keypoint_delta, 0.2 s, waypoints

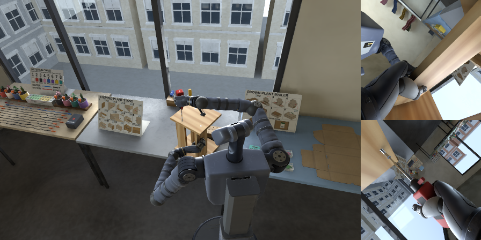R -83 920 1234, -25 10 96, -92 28 -27, 0, tips 23 33 125, 21 47 113, 5 33 94, -8 32 94, -27 43 104. L 51 1224 1126, 56 -25 79, -82 -1 57, 11, tips 15 -32 124, 21 -59 125, 3 -59 125, -13 -58 121, -27 -56 109. Base. Camera 2225, -5 67 74, 100 8 0

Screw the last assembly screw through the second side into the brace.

R499509500502501500502501500t497520495i499486491m501493483r502493491l510493495 L501500499508500494489500507t507448463i498527486m501511496r502504498l501503499
